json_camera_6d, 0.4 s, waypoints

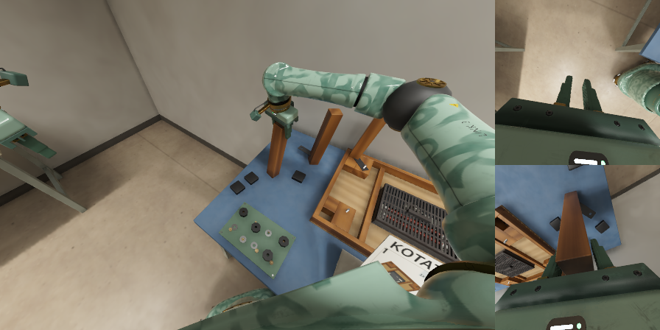R 129 -125 612, 24 48 84, -59 -62 52, 49. L -493 -37 398, -10 48 87, 87 47 -16, 21. Base. Head -15 50. Camera 639, 0 -64 -77
{"right": {"position": [0.129, -0.125, 0.612], "rotation": [-0.768, 0.625, -0.137, -0.593, -0.616, 0.518], "gripper": 0.049}, "left": {"position": [-0.493, -0.037, 0.398], "rotation": [0.488, -0.738, 0.466, 0.867, 0.472, -0.160], "gripper": 0.021}, "base": [0.000, 0.000, 0.000], "head": [-0.263, 0.871]}

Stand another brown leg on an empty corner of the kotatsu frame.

{"right": {"position": [0.129, -0.128, 0.609], "rotation": [-0.768, 0.625, -0.136, -0.593, -0.616, 0.518], "gripper": 0.034}, "left": {"position": [-0.493, -0.037, 0.398], "rotation": [0.488, -0.738, 0.466, 0.867, 0.472, -0.160], "gripper": 0.021}, "base": [0.000, 0.000, 0.000], "head": [-0.263, 0.871]}
